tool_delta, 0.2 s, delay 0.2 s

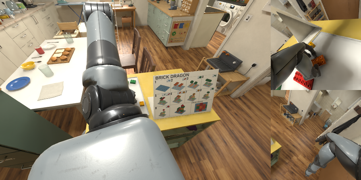R 546 196 73, 0 100 0, 95 0 32, 96, tips 17 -13 122, 29 106 123, 6 107 125, -18 107 121. L -42 641 436, -1 100 -1, -99 -1 12, 11, tips 18 -28 107, 26 -65 110, 6 -45 64, -14 -43 57. Base. Head 71 49. Camera 1510, 0 75 66, 100 0 0

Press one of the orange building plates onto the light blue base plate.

R501500500 L499499501500500500503t500503500i500499500m500500501r500500500 B500500500
